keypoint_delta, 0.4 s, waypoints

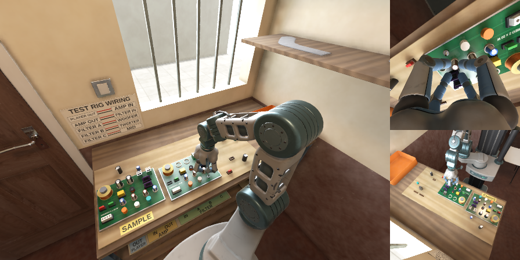R 45 635 464, -3 99 10, -70 -10 71, 30, tips 0 -25 158, 23 0 157, 0 23 157, -23 0 158. Base. Camera 714, 0 65 76, 100 0 0

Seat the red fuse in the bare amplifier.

R565481512497498485513503488t500502500i501500501m500500500r500500500
